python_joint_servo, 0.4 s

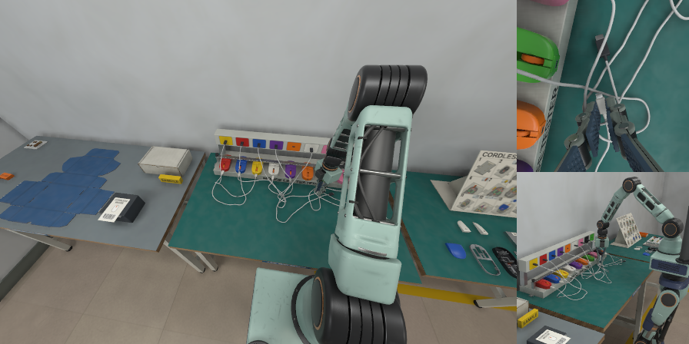R joints 4 48 -7 103 7 28 44, 522 -84 65, 2 -3 -100, -85 -52 0, 11. Torso joints 438. Base. Camera -3 146 770, 64 9 -76, 14 -99 0
arm.servo_j([0.062, 0.830, -0.116, 1.795, 0.122, 0.496, 0.776])
arm.gripper.move(0.011)
torso.move(0.438)
base.move(0.000, 0.000, 0.000)

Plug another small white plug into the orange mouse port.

arm.servo_j([0.079, 0.822, -0.001, 1.806, -0.030, 0.467, 0.473])
arm.gripper.move(0.000)
